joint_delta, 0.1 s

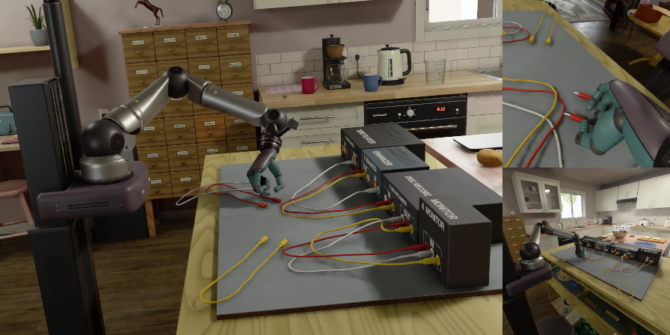R joints -55 72 -69 89 25 74 140, 514 -23 30, 25 -34 -91, -80 -60 0, 8, tips 18 31 106, 18 64 107, 6 44 74, -10 41 66, -21 40 59. Torso joints 707. Base. Camera 419 -1499 547, 3 96 -28, 100 -5 -8

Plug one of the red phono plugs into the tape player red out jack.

R516528509490520486498496t500503500i501496500m500499500l500500500
